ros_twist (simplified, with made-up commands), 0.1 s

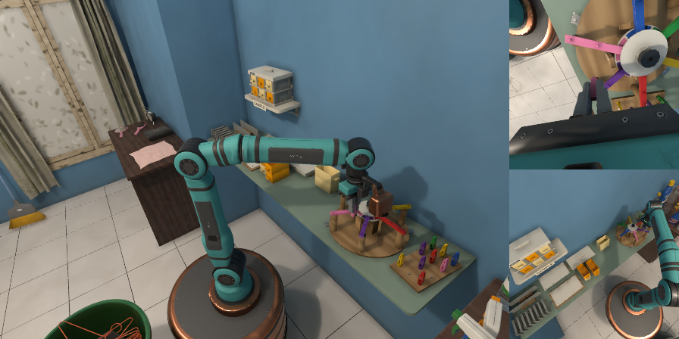R 580 15 1019, 0 -1 -100, 80 60 0, 9. Base. Camera 455 -783 1718, -22 81 -55, 98 19 -11

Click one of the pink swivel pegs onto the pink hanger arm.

twist: {linear: {x: -0.028, y: 0.100, z: -0.032}, angular: {x: 0.02, y: -0.03, z: 0.02}}
gripper: {position: 0.000}
cmd_vel: {linear: {x: 0.000, y: 0.000}, angular: {z: 0.00}}
